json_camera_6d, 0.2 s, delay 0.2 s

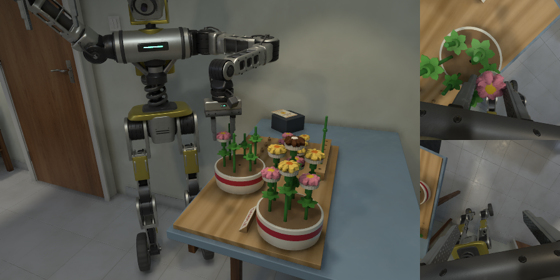R -432 -318 828, 4 92 40, -98 12 -16, 110. L 43 -14 967, 4 92 39, -99 8 -7, 45. Base. Camera 572, -4 -92 -40
{"right": {"position": [-0.432, -0.318, 0.828], "rotation": [0.195, 0.383, -0.903, -0.980, 0.117, -0.162], "gripper": 0.110}, "left": {"position": [0.043, -0.014, 0.967], "rotation": [0.093, 0.389, -0.916, -0.995, 0.076, -0.069], "gripper": 0.045}, "base": [0.000, 0.000, 0.000]}

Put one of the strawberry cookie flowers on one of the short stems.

{"right": {"position": [-0.432, -0.317, 0.827], "rotation": [0.195, 0.383, -0.903, -0.980, 0.116, -0.162], "gripper": 0.110}, "left": {"position": [0.043, -0.014, 0.968], "rotation": [0.094, 0.391, -0.915, -0.995, 0.076, -0.069], "gripper": 0.064}, "base": [0.000, 0.000, 0.000]}
